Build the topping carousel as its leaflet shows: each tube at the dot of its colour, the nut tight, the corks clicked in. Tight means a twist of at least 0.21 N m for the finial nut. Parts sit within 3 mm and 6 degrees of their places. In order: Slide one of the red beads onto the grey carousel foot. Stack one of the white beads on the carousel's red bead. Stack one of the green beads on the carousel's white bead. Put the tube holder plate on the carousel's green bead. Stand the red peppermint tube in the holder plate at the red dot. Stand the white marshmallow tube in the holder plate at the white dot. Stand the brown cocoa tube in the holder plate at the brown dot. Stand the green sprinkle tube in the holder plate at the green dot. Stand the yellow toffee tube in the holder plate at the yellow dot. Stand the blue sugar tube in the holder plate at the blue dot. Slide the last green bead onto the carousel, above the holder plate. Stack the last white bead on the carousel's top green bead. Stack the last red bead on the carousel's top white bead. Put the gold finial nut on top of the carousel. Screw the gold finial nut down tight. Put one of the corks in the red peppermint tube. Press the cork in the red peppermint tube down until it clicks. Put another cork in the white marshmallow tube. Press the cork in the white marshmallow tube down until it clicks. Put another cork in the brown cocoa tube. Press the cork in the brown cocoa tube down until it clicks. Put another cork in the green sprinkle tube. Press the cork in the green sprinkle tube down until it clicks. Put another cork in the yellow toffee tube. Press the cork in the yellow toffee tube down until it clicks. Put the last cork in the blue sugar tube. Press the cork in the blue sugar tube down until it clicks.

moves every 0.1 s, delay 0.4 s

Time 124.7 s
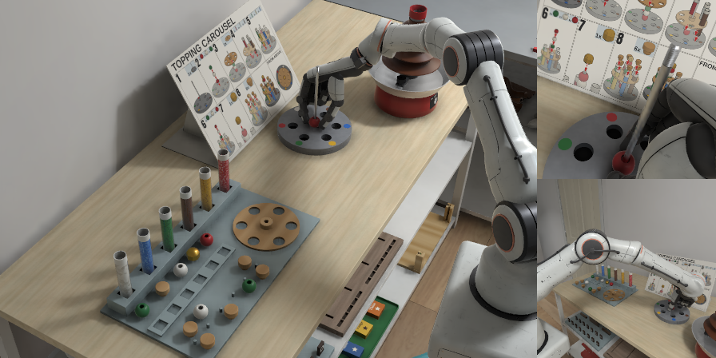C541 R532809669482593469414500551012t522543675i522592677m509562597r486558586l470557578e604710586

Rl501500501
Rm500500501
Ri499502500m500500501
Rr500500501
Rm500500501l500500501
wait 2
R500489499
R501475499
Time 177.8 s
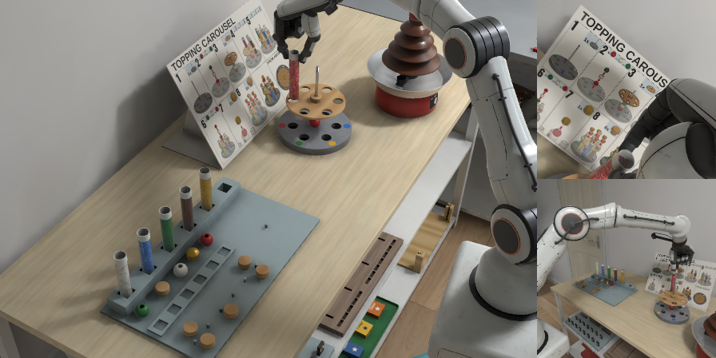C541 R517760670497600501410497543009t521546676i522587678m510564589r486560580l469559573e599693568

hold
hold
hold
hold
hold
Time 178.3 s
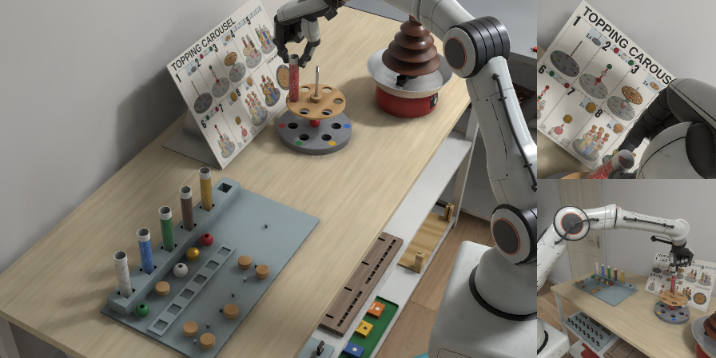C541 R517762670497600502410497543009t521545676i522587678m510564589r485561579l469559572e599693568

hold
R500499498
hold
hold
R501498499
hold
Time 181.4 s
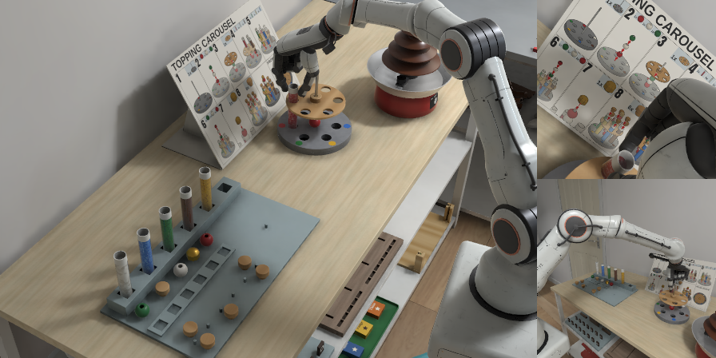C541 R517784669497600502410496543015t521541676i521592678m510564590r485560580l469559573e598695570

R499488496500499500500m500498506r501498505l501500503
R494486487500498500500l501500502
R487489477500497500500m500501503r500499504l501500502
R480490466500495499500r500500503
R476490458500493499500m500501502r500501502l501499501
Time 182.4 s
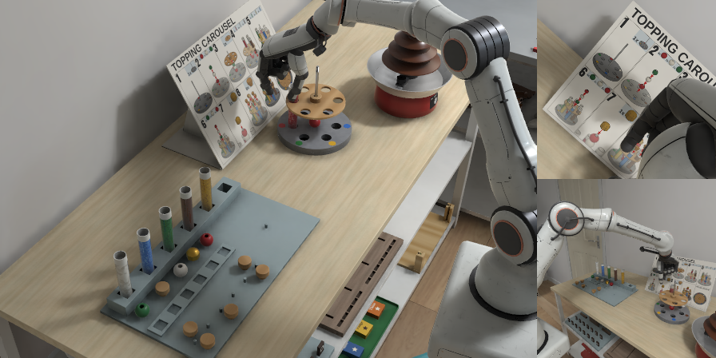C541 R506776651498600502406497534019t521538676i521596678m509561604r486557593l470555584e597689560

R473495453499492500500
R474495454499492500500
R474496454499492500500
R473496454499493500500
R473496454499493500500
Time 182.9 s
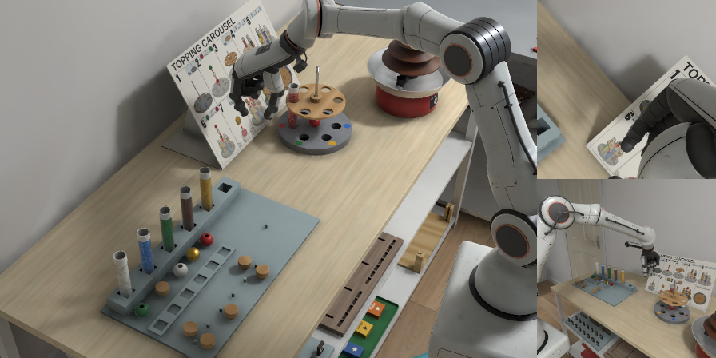C541 R491774625499600501402499519020t521538676i521596678m509561605r486557593l470555584e593685551

R474497454500492500500
R474497454500492500500
R473497453499492501500
R473498454499492501500
R473498454499492500500i501500500
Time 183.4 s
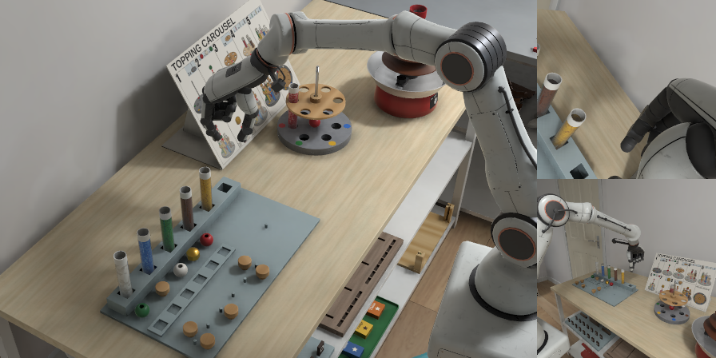C541 R476772600500600501400500505020t521538676i521596678m509562605r486557593l470555584e589684543

R474498454499492500500m499500500
R474498454499492501500
R474498455500492501500
R473498454500492501500
R473499453499492501500
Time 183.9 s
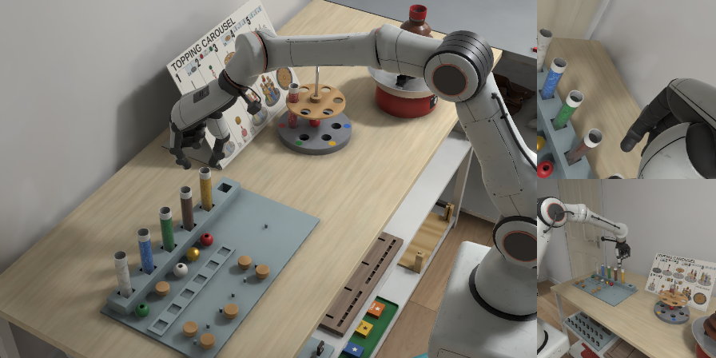C541 R460771574501600501401501489020t521538676i522596678m509562605r486557593l470555584e583686538

R474498455499492501500
R474499454499492501500
R474499454499492501500
R474500455499493501500
R475500457499493501500
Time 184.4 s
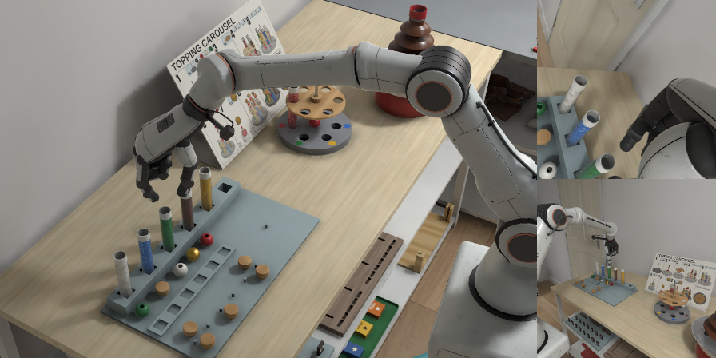C541 R445771549501600501403501474020t521538676i523596678m508562605r486557593l470555584e573690533

R478502461499494501500
R484503473500496501500
R491504484499497501500
R497502494
hold
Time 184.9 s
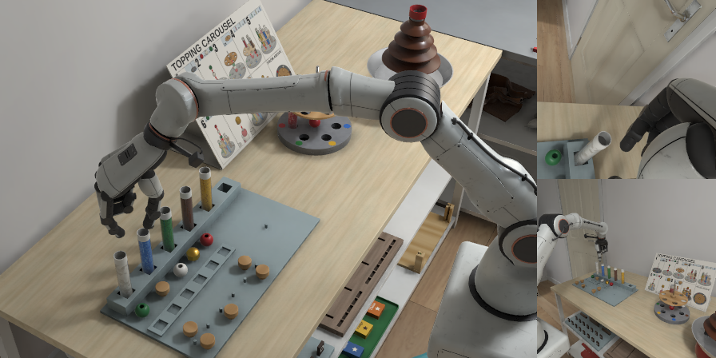C541 R431772525501600501408501461020t521538676i523596678m508562605r486557593l470555584e561700527

hold
R501498502500500501500
R500500501
R498508499
R495515497
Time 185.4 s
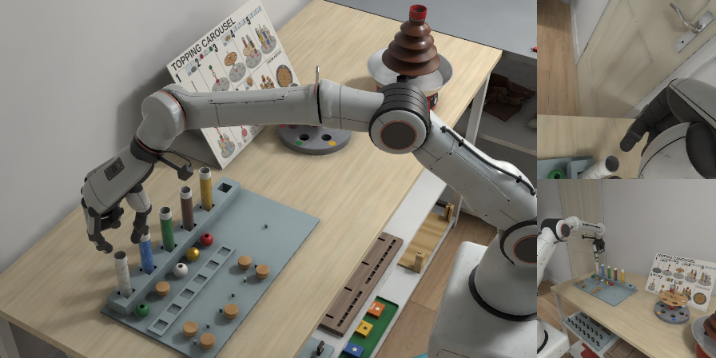C541 R429773521500600500409500459020t521538676i523596678m508562605r486557593l470555584e559703525

R496518497
R498517499
R500515500
R501512500
R501506501
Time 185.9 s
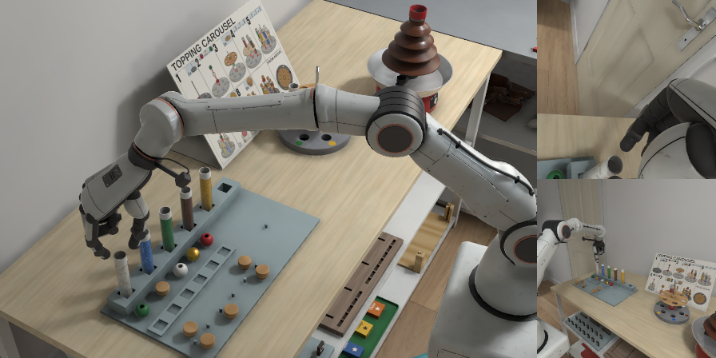C541 R426779520500600500409500459020t521538676i523596678m508562605r486557593l470555584e557705525

hold
hold
hold
hold
hold
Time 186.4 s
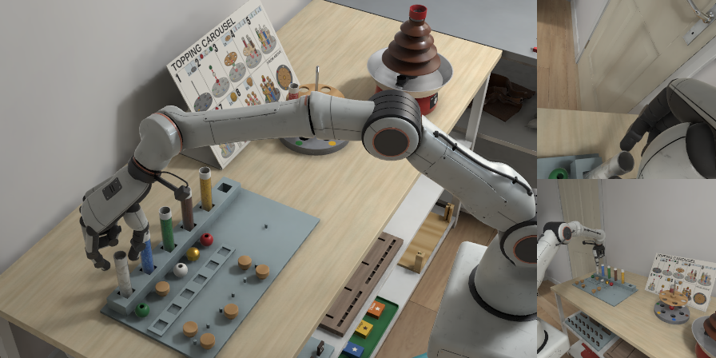C541 R426784520500600500409500459020t521538676i523596678m508562605r486557593l470555584e556706525

R502498502
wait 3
R501499499
R501499498
R501499498
Rm499500500
hold
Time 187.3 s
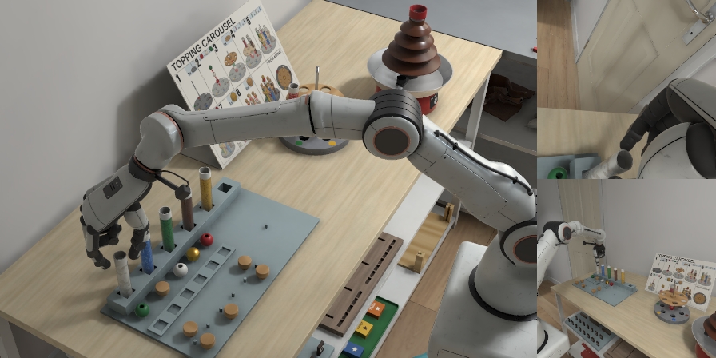C541 R426784520500600500409500459020t521538676i523596678m508562605r486557593l470555584e556706525

hold
Rt500504500i500496500
Rt500510500i501490500
Ri501490500
Rt501502500i501498499
Rt501505499i500495498m500500497r499501497l500501498
Rt502510497i501491497m500500495r500500496l501500496
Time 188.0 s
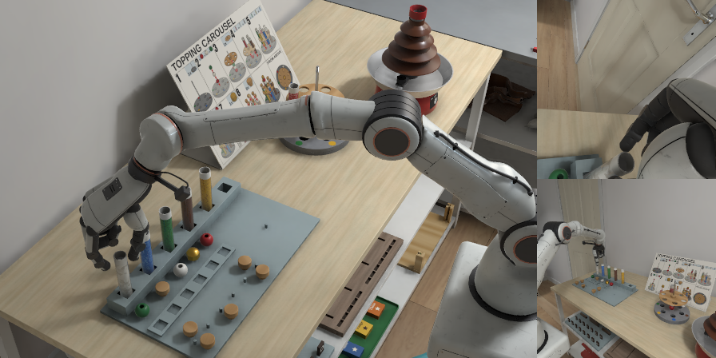C541 R426784519500600500409500459017t521540676i523594678m507561605r486557593l470555584e556706525

R502493501i500491497r500500496l501501496
R501482501t501511497i500490497m501500495r500500496l501501496
R501471500m501500496r500500496l501501496
R501465500m501500496r500501496l500501497
R502460501i500491498m501500496r500501496l500501497
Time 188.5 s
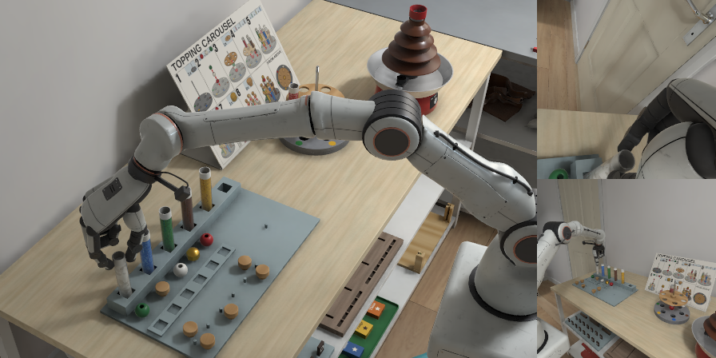C541 R426784519500600500409500459008t521546676i524588677m507562601r486557590l470556581e556706525

R503452503501501501500m501500496r499501496l500501497
R506450506502502502500m500500496r499501496l500501497
R510453510503502502500t501511497i501489497m500501496l500501497
R513462517503503502500r500502498
R516470525503504501500m500502498l500501499
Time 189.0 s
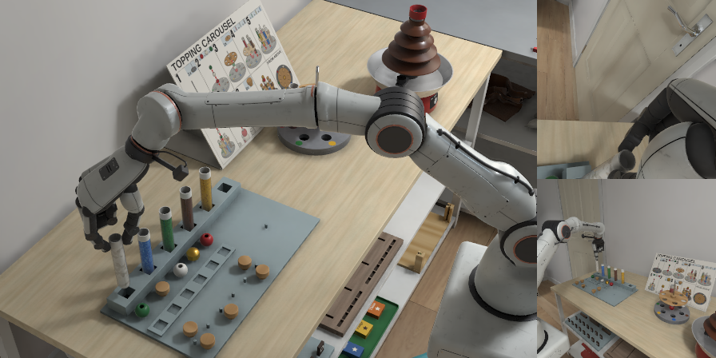C541 R426767520499600500409500459008t521546676i522588677m509562595r487558584l470558576e558703525

R520478534502505500500
R522485540501506500500r499502499
R524490547501507499500
R523494548500507498500
R523497547499507497500
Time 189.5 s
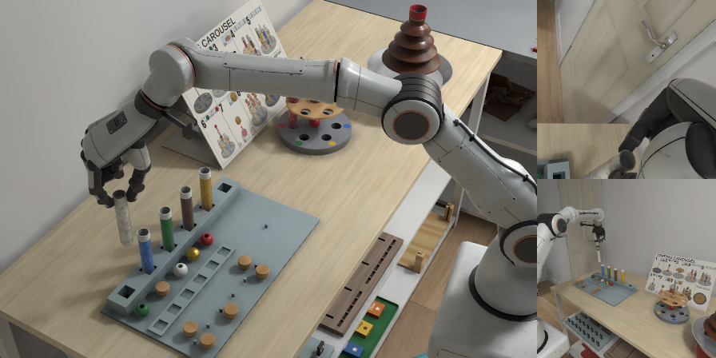C541 R432746529496600506407498465009t520546676i522588678m509564590r486560580l469560572e566695526

R523499548499507497500
R524499549499506498500
R524501548499506498500
R524501549499507498500
R524501548499507498500
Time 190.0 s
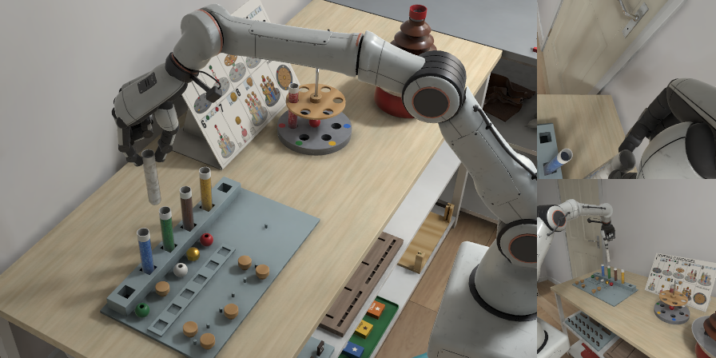C541 R444743554499600505403500477009t520546676i522588678m509564589r485561579l469560572e575689533

R524501548499507498500
R524501546499506498500
R525501547499506499500
R526500546499507499500
R526500545500507499500
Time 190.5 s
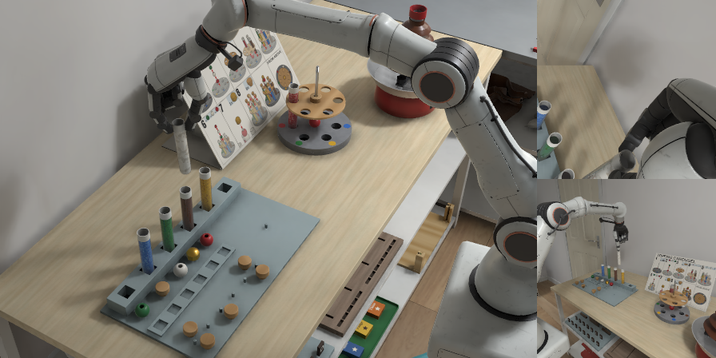C541 R457744580502600502401502490009t520546676i522588678m509564589r485561579l469560572e580688541

R527500546500507500500
R528500546500507500500
R529499545501507500500
R529498543501506501500
R529498543501506501500
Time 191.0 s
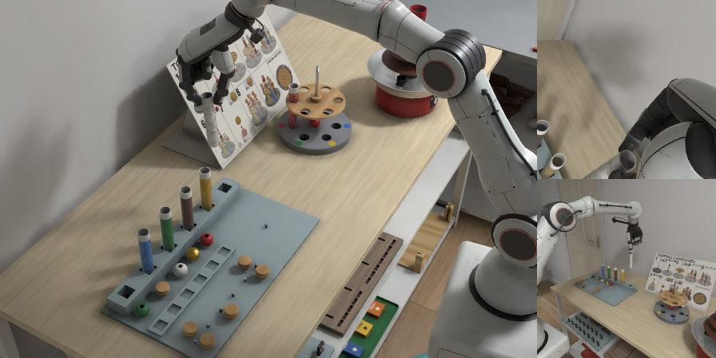C541 R471744606503600500400503502009t520546676i522588678m509564589r485561579l469560572e584689549

R530498544501507501500
R530498544502508501500
R531498543502507501500
R532498542502507501500
R532498541502507501500t500511497i502489497
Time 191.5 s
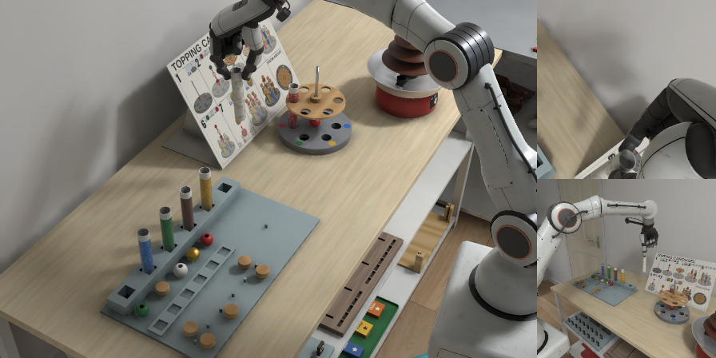C541 R486744630501600500401501514009t520546676i522588678m509564589r485561579l469560572e589690557

R532499542503507501500
R532500541502507501500
R532501540501507500500
R532505540501507500500
R531509538500507500500
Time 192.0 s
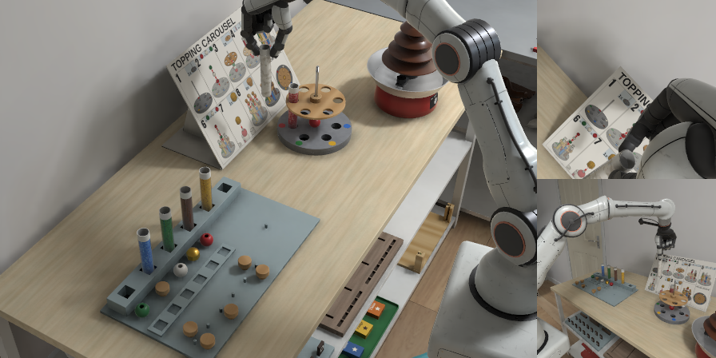C541 R503744654499600502404498528009t519546676i522588678m509564589r485561579l469560572e595693565

R527514532499506499500
R520518523498504499500
R512520513499503499500t503511497i501490497
R507521506500502499500
R502515501
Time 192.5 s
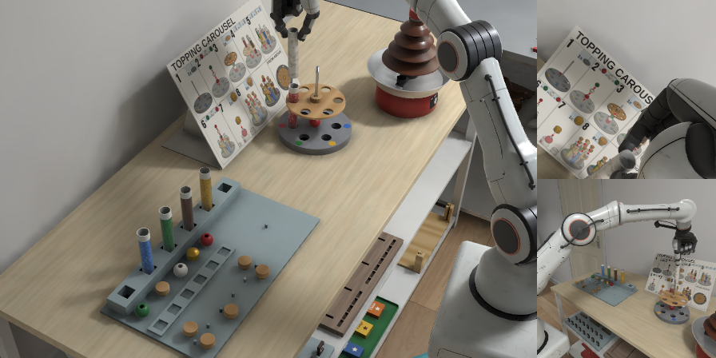C541 R520747676499600502408498540009t518546676i522588678m509564589r485561579l469560572e598701576

hold
hold
R500498498500500500500
hold
hold
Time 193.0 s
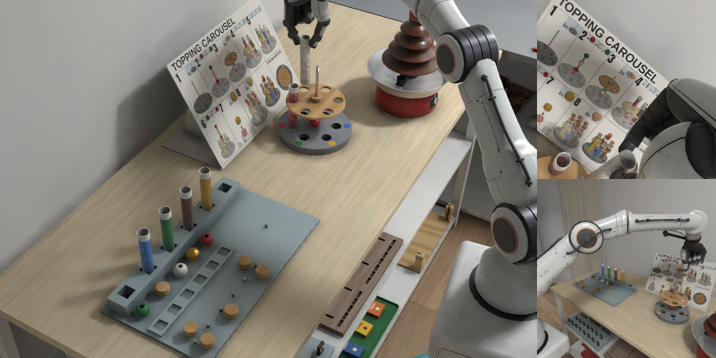C541 R524757682500600500410500543009t519546676i522588678m509564589r485561579l469560572e599704579

R501499498
R501501497500500502500
R501503497
R502504497500500502500
R501504497500500502500
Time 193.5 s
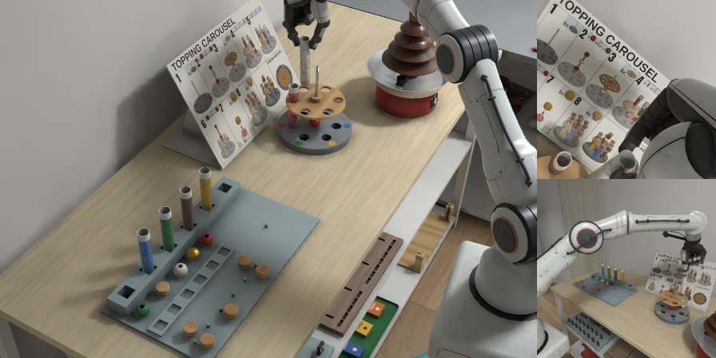C541 R524757682500600500410500543009t519546676i522588678m509564589r485561579l469560572e598703579

R501504497
R501504498
R501505499
R501504499
R501504499
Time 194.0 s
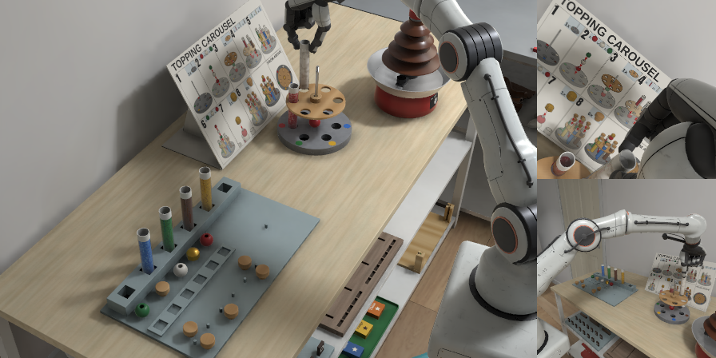C541 R524760681497600500410497543009t519546676i522588678m509564589r485561579l469560572e600701577

hold
hold
hold
hold
hold
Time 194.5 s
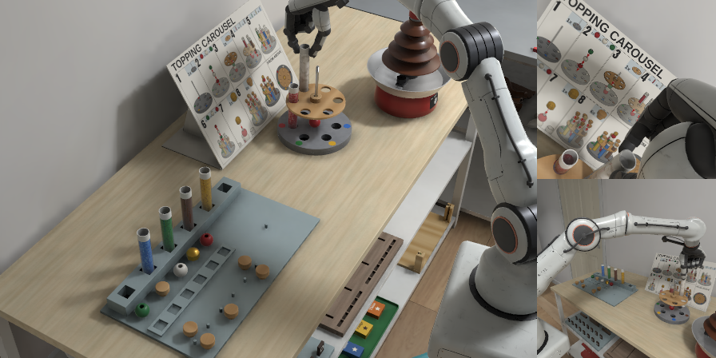C541 R524763681497600500410497543009t519546676i522588678m509564589r485561579l469560572e600701577

R500499497
hold
hold
R500498498t503511497
hold
hold
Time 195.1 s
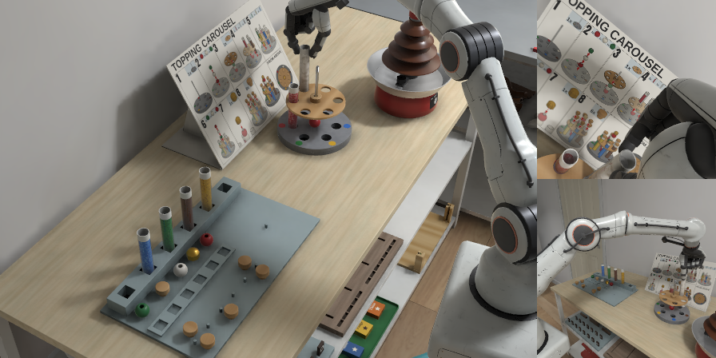C541 R524763681497600500410497543009t519546676i522588678m509564589r485561579l469560572e600701577

R501505499
R501515499
R501523499
R501528499
R501527499
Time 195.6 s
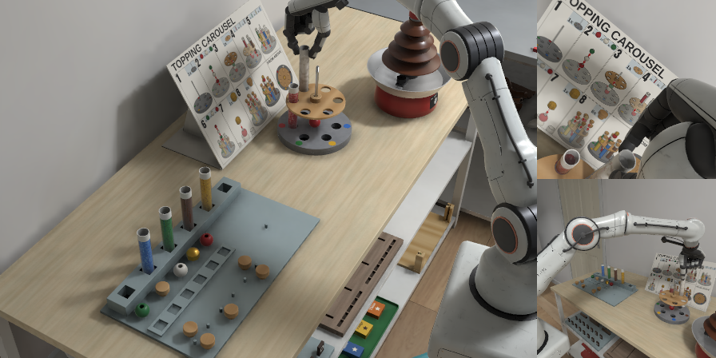C541 R524763681497600500410497543009t519546676i522588678m509564589r485561579l469560572e600701577

R501526498
R501519498
R501513498
R501509499
R501508499
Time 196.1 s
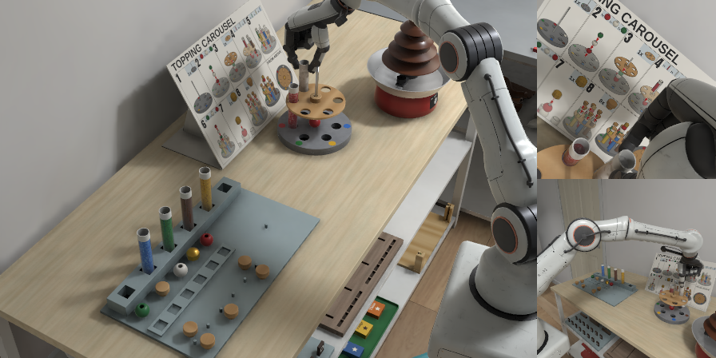C541 R524777681497600499410498543009t520546676i522588678m509564589r485561579l469560572e600702578

R500505499
hold
hold
hold
Rt501505499i500495499
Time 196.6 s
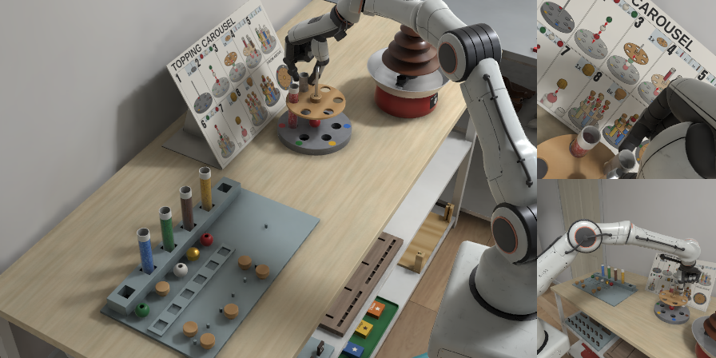C541 R525784681497600500410497543009t520546676i522588678m509564589r485561579l469560572e599703578

Rt500499500i500501500
hold
Rt500498500i500501500
Rt500498500i500502500
R501498499t500497500i500503500
Rt501495500i500505500m500501504r500499502l500500503
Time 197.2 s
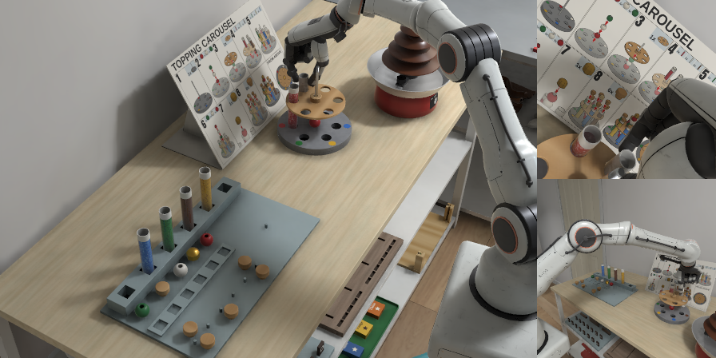C541 R524784681497600500410497543011t519545676i522589678m509564589r485561579l469560572e599703578

Rt502495500m500498509r500497509l501497507
Rm500495509r500498506l502495506
R501498499i499501500m499498508r501496506l501497506
Rm499502505r500498505l500501504
Rt500499501m500502505l500501504
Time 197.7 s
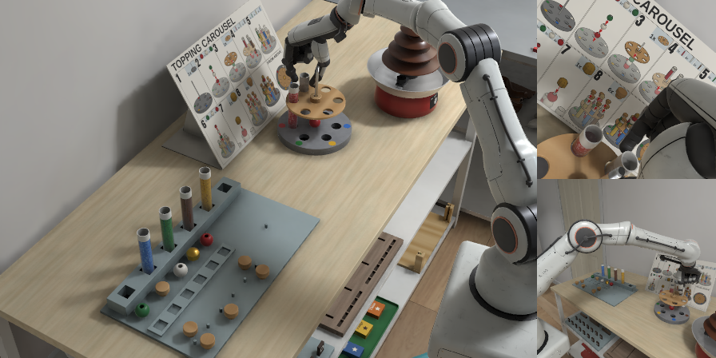C541 R524784681497600500410497543019t520539676i522595678m509564594r486559583l469559576e599703578

Rr500500503
Rr500501502
R500492499m500500502r500501502l501499501
R499480499
R496469497500499500500
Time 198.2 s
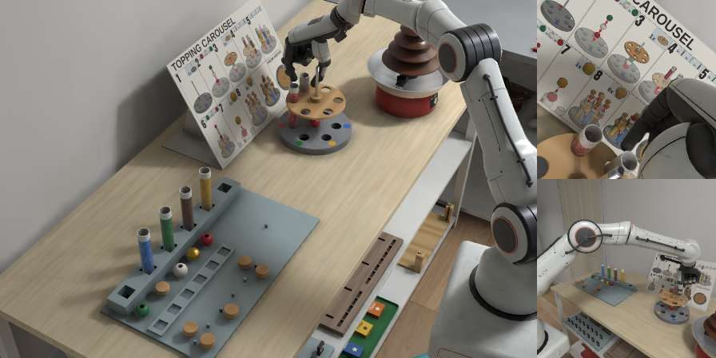C541 R525784681497600500410497543021t521537677i521596678m509562604r486556592l469556583e599703578

R491464495499498499500
R484466489498497499500
R478473482498496499500
R474480472498495500500
R472487463498495500500
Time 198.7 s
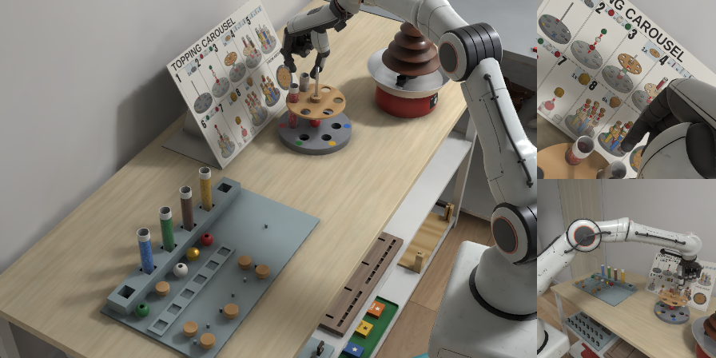C541 R523773680497600499409498542021t521537677i521596678m509562606r486557593l470556584e599702578

R471493456498494500500
R471497452498494500500
R474499453498495500500
R474500451498494501500
R475502451498494501500
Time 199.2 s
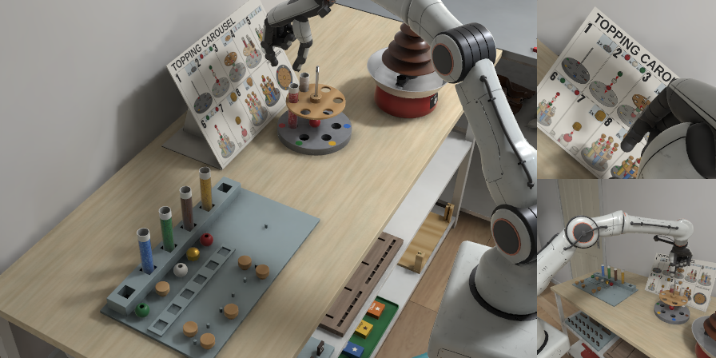C541 R508764664498600495406500534021t521537677i521596678m509562606r486557593l470556584e594698571

R476503452498494500500
R475503451498494500500
R475503452498494501500
R476503452497494501500
R476503451497494500500
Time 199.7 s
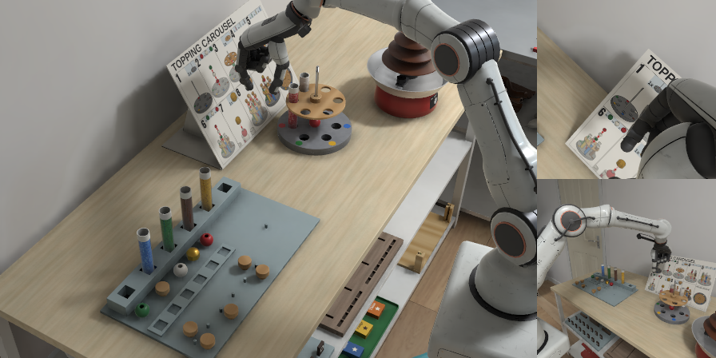C541 R494765638499600492403500523021t521537677i521596678m509562606r486557593l470556584e592690560

R476503452498494500500
R475503452498494501500
R476503452498494501500
R476503452498493501500
R476504451497493500500
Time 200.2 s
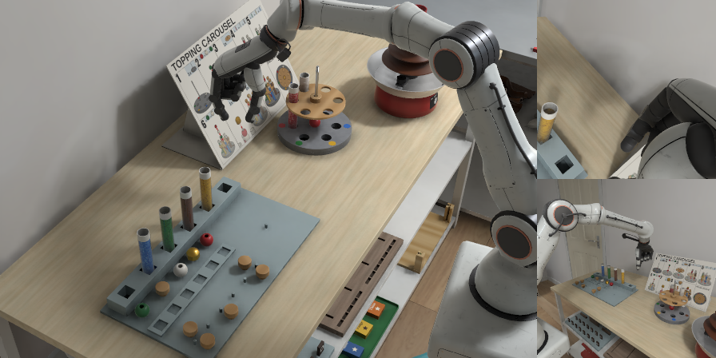C541 R480767612500599489401501512021t521537677i521596678m509562606r486557593l470556584e589687551

R475504452497494500500
R476504454498494501500
R478504456498494501500
R482505464498495501500
R488506475498497501500
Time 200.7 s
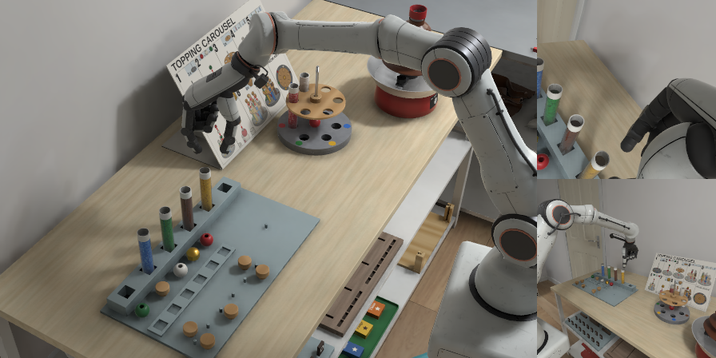C541 R466770585501599485400501500021t521537677i521596678m509562606r486557593l470556584e583687544

R494504487
R498501495
hold
hold
hold
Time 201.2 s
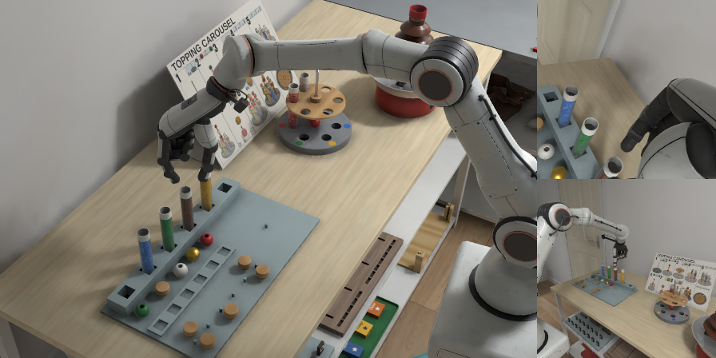C541 R457773568502599483400501493021t521537677i521596678m509562606r486557593l470556584e579689541

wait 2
R501499501
R502500502
hold
R501499500
hold
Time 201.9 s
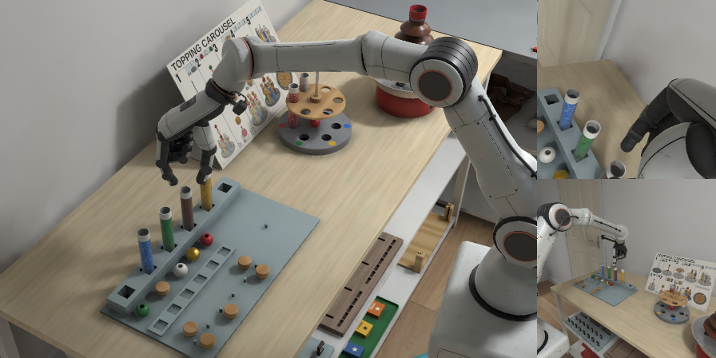C541 R457773568501598483400500493021t521537677i521596678m509562606r486557593l470556584e579689541

R500500500
R498507501
R495515501
R495519501
R497518501
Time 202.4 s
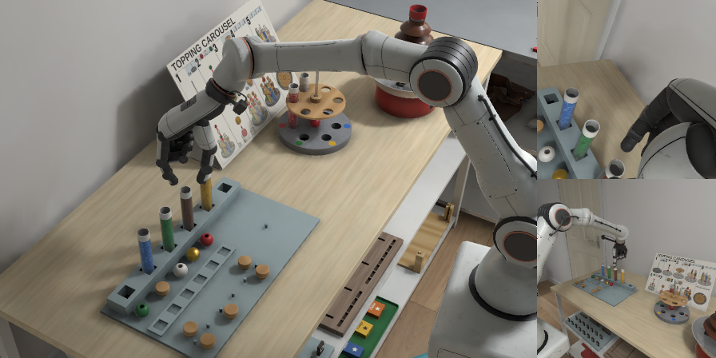C541 R457773569501598483400500493021t521537677i521596678m509562606r486557593l470556584e578689541

R500515500
R501513500
R501507500
hold
hold
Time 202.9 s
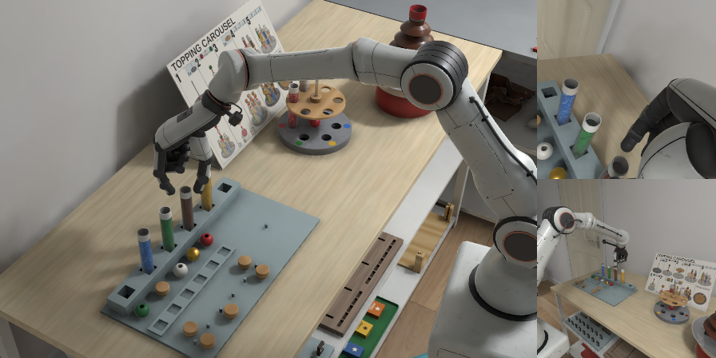C541 R455782569502598483400500493021t521537677i521596678m509562606r486557593l470556584e575692543

Rt501504500i500498500
Rt500510500i500492500
Rt501506500i501489500
Rt500505500i500495500
Rt500501500
Rt500507498i500497499m499500498r500500499l500500499
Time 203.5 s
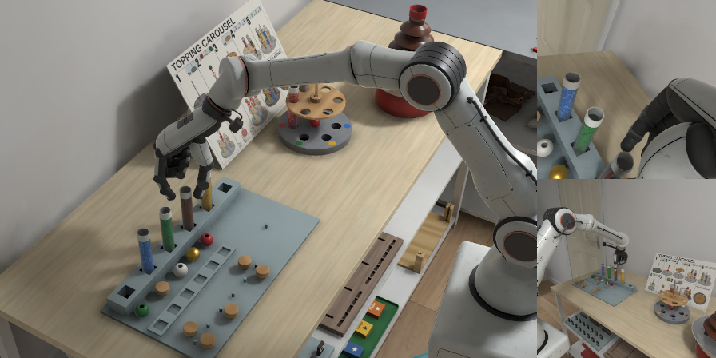C541 R455784569501598483400500493018t521539677i521595678m509562606r486557593l470556584e575693543

Rt501511497i502491498m500499495r500500496l500500496
Rt501513496i502488496l501501496
R501497500t501511497m500500495r500500496l501501496
R501487500t501512497i502487497m500500495r500500496l501501496
R501476500r500501496
